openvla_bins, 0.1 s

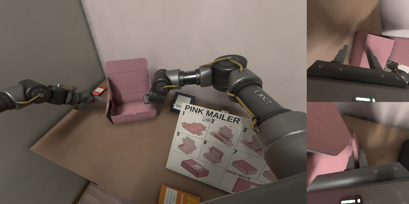R -8 -10 776, -12 9 99, 98 -15 13, 9. L -290 11 704, 61 20 77, 70 -59 -40, 58. Base. Camera 594, 0 -70 -72

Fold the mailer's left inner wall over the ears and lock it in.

128 128 128 128 128 128 0 141 127 130 137 118 123 123 128 128 128
